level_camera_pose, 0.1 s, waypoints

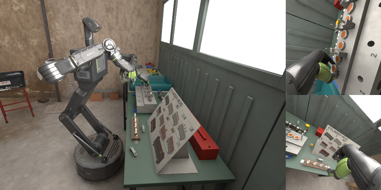R -77 269 790, -1 100 0, 99 1 -15, 25, tips 15 19 124, 16 74 126, 6 43 74, -10 40 66, -22 39 59. L 48 473 1312, 24 87 43, -91 4 42, 15, tips 14 -25 124, 15 -65 125, 6 -45 63, -10 -43 56, -22 -42 51. Base. Camera 1403, 1 40 92, 100 -3 0
R481567447499600500599501485025t500500500i500500500m500500500r500500500l500500500 L512618578524587543409504542015t500500500i500500500m500500500r500500500l500500500 B500500500

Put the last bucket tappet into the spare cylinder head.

R488569454499600499599501486028t500498500i499502500 L512618578525587543409505542014t500501500i500499500m500501500l501501500
